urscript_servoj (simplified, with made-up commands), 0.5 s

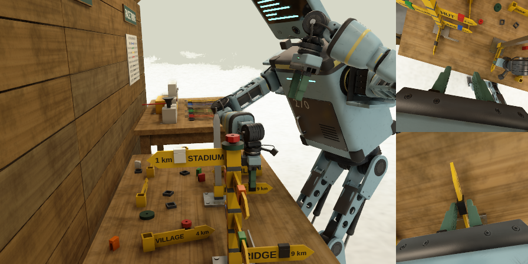R joints 89 13 -93 99 62 -86 110, 397 6 68, 1 -1 -100, 38 93 0, 22. L joints 120 63 -57 121 100 -107 41, 430 296 454, 27 -9 -96, -30 -95 1, 47. Torso joints 411. Base. Camera 1137 1162 610, -39 -89 -23, -91 41 -4
right: servoj([1.5572, 0.2246, -1.6195, 1.7311, 1.0787, -1.5040, 1.9236])
right: rq_move(204)
left: servoj([2.0960, 1.1053, -0.9959, 2.1073, 1.7433, -1.8714, 0.7218])
left: rq_move(147)
set_torso([0.411])
set_base([0.000, 0.000, 0.0000])

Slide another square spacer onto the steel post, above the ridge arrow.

right: servoj([1.5829, 0.2341, -1.5880, 1.7734, 1.1094, -1.5456, 1.9376])
right: rq_move(190)
set_base([0.000, 0.000, 0.0002])
